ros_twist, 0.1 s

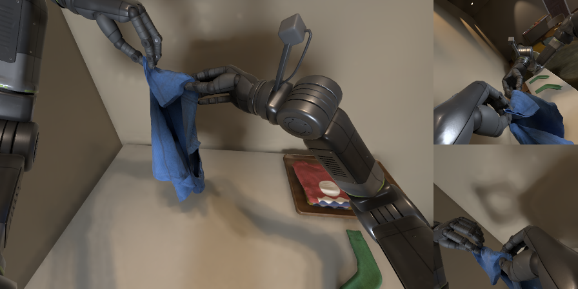R 427 96 1332, -2 98 -17, 100 2 0, 0, tips 16 45 122, 21 60 126, 4 58 125, -12 52 122, -27 54 109. L 449 187 1367, 1 -34 -94, -4 94 -34, 0, tips 15 -46 121, 22 -57 126, 4 -55 124, -13 -52 122, -28 -54 109. Base. Head 6 41. Camera 77 10 1490, 75 7 -66, 10 -100 0

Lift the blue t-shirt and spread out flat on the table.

right_twist: {linear: {x: 0.000, y: 0.000, z: 0.000}, angular: {x: 0.00, y: 0.00, z: 0.00}}
right_gripper: {position: 0.000}
right_thumb: {thumb_x: 0.000, thumb_y: 0.000, thumb_z: 0.000}
right_index: {index_x: 0.000, index_y: 0.000, index_z: 0.000}
right_middle: {middle_x: 0.000, middle_y: 0.000, middle_z: 0.000}
right_ring: {ring_x: 0.000, ring_y: 0.000, ring_z: 0.000}
right_little: {little_x: 0.000, little_y: 0.000, little_z: 0.000}
left_twist: {linear: {x: 0.000, y: 0.022, z: -0.052}, angular: {x: -0.01, y: -0.04, z: 0.02}}
left_gripper: {position: 0.000}
left_thumb: {thumb_x: 0.000, thumb_y: 0.000, thumb_z: 0.000}
left_index: {index_x: 0.000, index_y: 0.000, index_z: 0.000}
left_middle: {middle_x: 0.000, middle_y: 0.000, middle_z: 0.000}
left_ring: {ring_x: 0.000, ring_y: 0.000, ring_z: 0.000}
left_little: {little_x: 0.000, little_y: 0.000, little_z: 0.000}
cmd_vel: {linear: {x: 0.000, y: 0.000}, angular: {z: 0.00}}
head: {pan: 0.00, tilt: 0.00}
